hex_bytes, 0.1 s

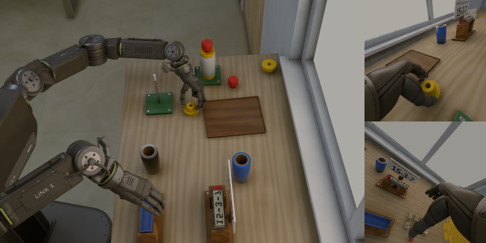R -163 934 502, 0 100 0, 98 0 -22, 81, tips 13 -10 103, 18 89 104, 3 90 105, -11 90 102, -24 88 86. L -54 1204 1026, -20 88 -44, -91 0 42, 47, tips 13 -9 104, 20 -68 105, 5 -69 105, -9 -34 55, -18 -33 50. Base. Camera 1239, -6 78 62, 100 7 0

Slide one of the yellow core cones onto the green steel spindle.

80080080080080080000080080080080080080080080080080080080080080080080080080080080080083C8017E9800800815800800815800800800800800800800800800800
